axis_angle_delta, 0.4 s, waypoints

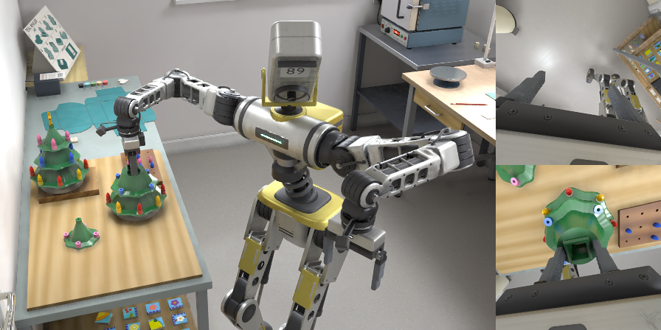R 276 -435 976, 0 0 -100, -51 -86 0, 50. L 359 435 1105, 0 0 -100, 0 -100 0, 110. Base. Camera 1221 917 1942, -64 -58 -51, -67 74 0

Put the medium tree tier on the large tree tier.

right position: -0.1 -0.1 1.8; rotation: -0.82 -0.47 -0.33 0.1
left position: 0.0 0.0 0.0
